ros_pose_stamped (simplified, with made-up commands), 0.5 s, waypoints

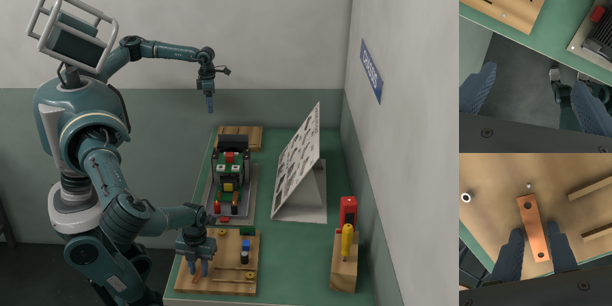R 257 -375 12, 0 -2 -100, 79 -62 1, 27. L 524 298 215, 0 0 -100, -24 -97 0, 84. Base. Camera 44 -1335 995, 28 81 -51, 94 -35 -4
right_pose: {position: {x: 0.2565, y: -0.3748, z: 0.0123}, orientation: {x: 0.900, y: 0.436, z: -0.003, w: 0.008}}
right_gripper: {position: 0.0274}
left_pose: {position: {x: 0.5236, y: 0.2980, z: 0.2147}, orientation: {x: 0.993, y: -0.120, z: 0.002, w: 0.001}}
left_gripper: {position: 0.0843}
base: {forward: 0.0000, left: 0.0000, turn_left: 0.000}

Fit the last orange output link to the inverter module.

right_pose: {position: {x: 0.2565, y: -0.3748, z: 0.0083}, orientation: {x: 0.900, y: 0.436, z: -0.002, w: 0.008}}
right_gripper: {position: 0.0000}
left_pose: {position: {x: 0.5238, y: 0.2978, z: 0.2146}, orientation: {x: 0.993, y: -0.120, z: 0.001, w: 0.001}}
